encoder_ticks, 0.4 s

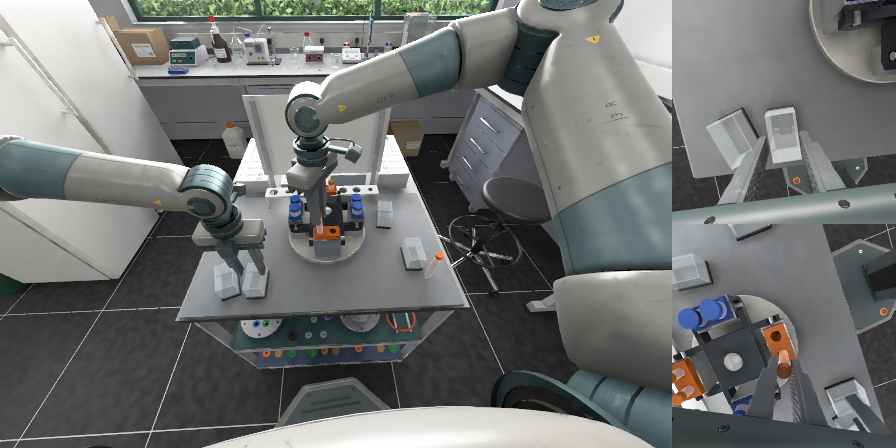R joints 112 17 -110 108 -72 72 29, 530 -20 186, -1 -1 -100, -82 57 0, 17. L joints 102 39 -112 131 -93 73 -94, 453 164 96, 1 0 -100, -8 -100 0, 45. Torso joints 727. Base. Camera 134 -10 600, 66 -9 -75, -14 -99 0
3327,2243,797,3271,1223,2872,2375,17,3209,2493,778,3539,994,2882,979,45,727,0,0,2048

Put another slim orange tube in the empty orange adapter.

3296,2236,764,3280,1180,2832,2393,0,3209,2493,778,3539,994,2882,980,45,728,0,0,2048
